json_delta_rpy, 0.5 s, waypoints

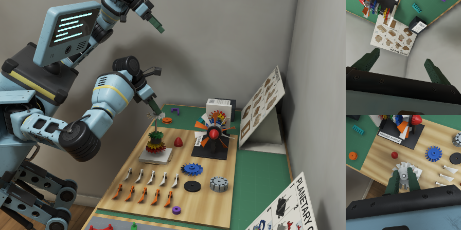R 570 -229 1008, 51 17 -84, 31 -95 -1, 21. L 603 48 1267, 71 0 -71, 0 100 0, 110. Base. Camera 493 -1432 1503, 11 91 -39, 99 -11 2

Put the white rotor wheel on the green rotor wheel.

{"right": {"position": {"x": -0.2, "y": 0.0, "z": -11.6}, "grip": 0.00}, "left": {"position": {"x": 0.0, "y": 0.2, "z": -0.1}}, "base": {"forward": 0.2, "left": 0.1, "turn_left": 0.0}}
